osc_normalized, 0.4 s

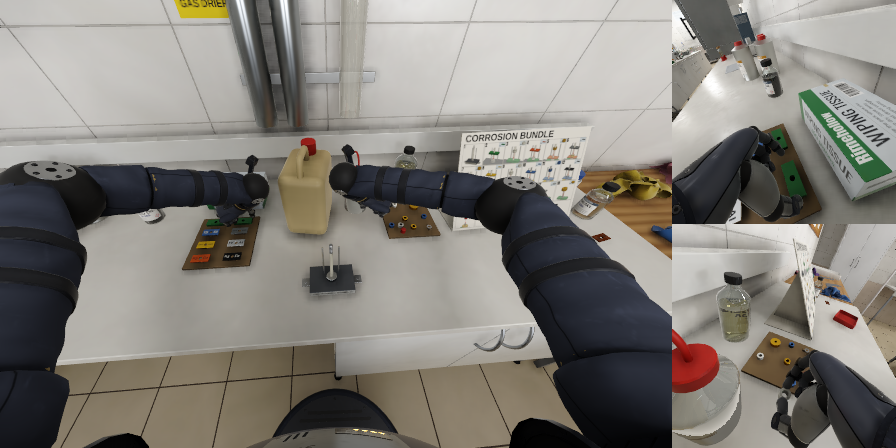R 647 -134 82, 37 2 -93, 5 -100 0, 5, tips 18 32 106, 18 60 108, 6 44 65, -10 42 58, -22 41 53. L 660 297 46, 39 3 -92, 5 -100 -1, 40, tips 14 -9 124, 15 -85 125, 6 -44 74, -10 -40 66, -21 -39 59. Base. Camera 130 -2 562, 68 -2 -73, -3 -100 0

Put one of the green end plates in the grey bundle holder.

[0.000, 0.000, 0.000, 0.000, 0.000, 0.000, 0.97, 0.000, 0.000, 0.000, 0.000, 0.000, 0.000, 0.000, 0.000, 0.000, 0.000, 0.000, 0.000, 0.000, 0.000, 0.000, 0.029, 0.002, -0.075, 0.000, 0.000, 0.000, 0.16, 0.000, 0.000, 0.000, 0.000, 0.000, 0.000, 0.000, 0.000, 0.000, 0.000, 0.000, 0.000, 0.000, 0.000, 0.000, 0.000, 0.000, 0.000]
